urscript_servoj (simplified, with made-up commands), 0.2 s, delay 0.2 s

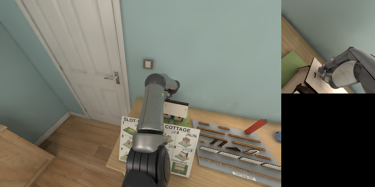R joints -25 114 80 67 -117 36 136, 1 -720 149, 1 20 -98, -2 -98 -20, 0, tips 12 35 102, 20 41 105, 5 42 106, -8 35 51. Torso joints 830. Base. Head -75 40. Camera 72 -86 713, 20 -74 -64, -96 -27 0
servoj([-0.4386, 1.9838, 1.4044, 1.1675, -2.0448, 0.6361, 2.3772])
rq_move(255)
set_thumb([0.012, 0.035, 0.102])
set_index([0.020, 0.041, 0.105])
set_middle([0.005, 0.042, 0.106])
set_ring([-0.008, 0.035, 0.051])
set_torso([0.830])
set_base([0.000, 0.000, 0.0000])
set_head([-1.3008, 0.6983])

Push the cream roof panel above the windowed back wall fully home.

servoj([-0.4310, 2.0167, 1.3894, 1.2042, -2.0375, 0.6436, 2.3619])
set_thumb([0.012, 0.036, 0.102])
set_index([0.019, 0.040, 0.105])
set_middle([0.005, 0.041, 0.105])
set_head([-1.2989, 0.6986])
